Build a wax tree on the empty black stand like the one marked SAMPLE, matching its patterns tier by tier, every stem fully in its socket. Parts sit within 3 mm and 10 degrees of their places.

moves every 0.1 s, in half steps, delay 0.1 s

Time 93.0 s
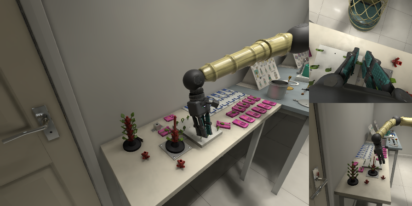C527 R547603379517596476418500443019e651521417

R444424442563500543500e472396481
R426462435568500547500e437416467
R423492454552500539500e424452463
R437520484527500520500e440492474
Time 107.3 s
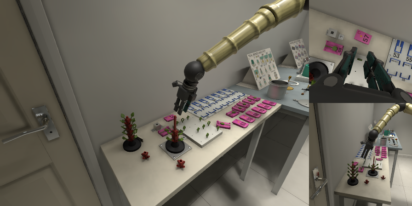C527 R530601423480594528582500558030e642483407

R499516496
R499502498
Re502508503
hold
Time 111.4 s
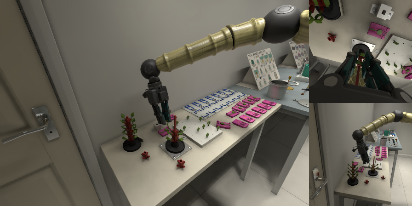C527 R505594391519594472582500557019e608506393

hold
hold
hold
R503500500499500498500
R506500501
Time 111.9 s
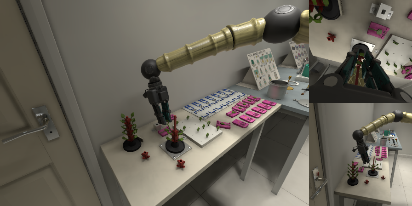C527 R505594392519594472582500557019e608506393

R508502501
R511504502
R509506499
R507506495
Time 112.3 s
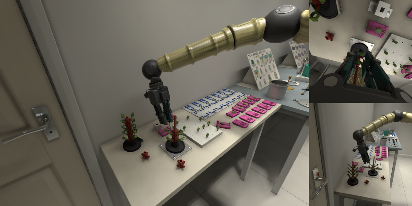C527 R507594392520594472582500557019e610506394

R505508494500498497500
R505508494
R504510492500500500500
R504512492
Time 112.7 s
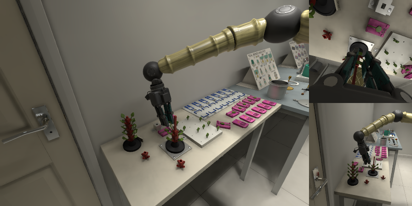C527 R508596391521594472582499558019e610506394

R504510492
R502504496
R500502497
hold
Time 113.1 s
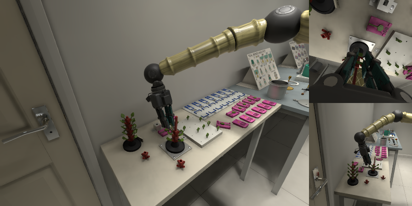C527 R509598390521594472582499557019e610506395

hold
hold
hold
R502500499
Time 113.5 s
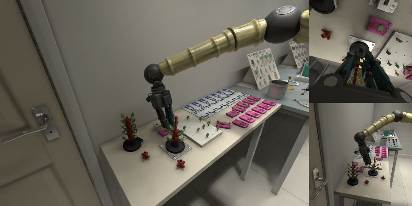C527 R509598389521594472582499557019e610507395

R502502499e502506503
Re503510505
R502502499500500500511
hold
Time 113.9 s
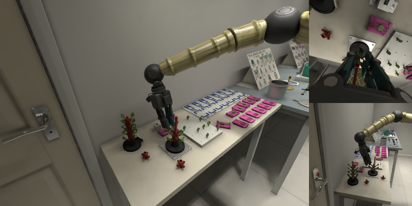C527 R509598389521594472582499557019e611507395

R500502497
hold
hold
R500496503
